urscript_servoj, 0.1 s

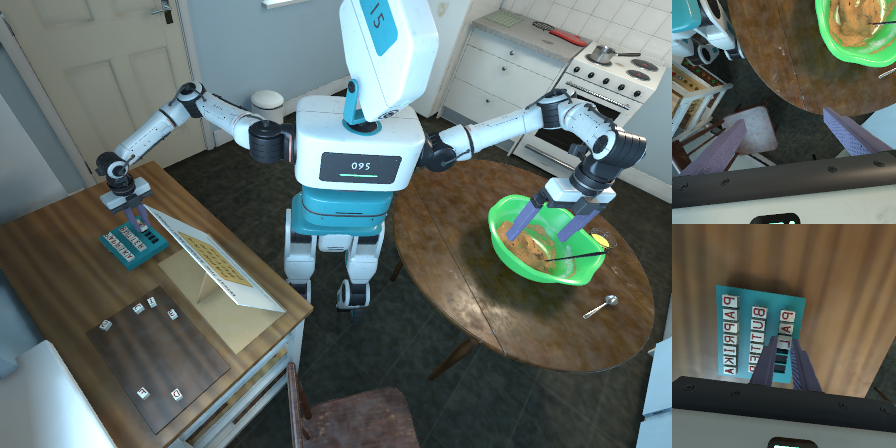R joints 93 137 -113 93 -93 69 90, 31 -670 61, 1 1 -100, -73 68 0, 22. L joints 4 120 19 101 125 -103 20, 337 424 430, 0 0 -100, 0 100 0, 128. Torso joints 381. Base. Camera 805 -179 1003, -64 14 -75, 7 99 12
servoj([1.6242, 2.3883, -1.9701, 1.6220, -1.6226, 1.2113, 1.5740]) # right
rq_move(212) # right
servoj([0.0629, 2.0995, 0.3241, 1.7686, 2.1828, -1.8012, 0.3435]) # left
rq_move(0) # left
set_torso([0.381])
set_base([0.000, 0.000, 0.0000])

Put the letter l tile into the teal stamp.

servoj([1.6382, 2.3781, -2.0029, 1.6057, -1.6287, 1.1868, 1.5726]) # right
rq_move(236) # right
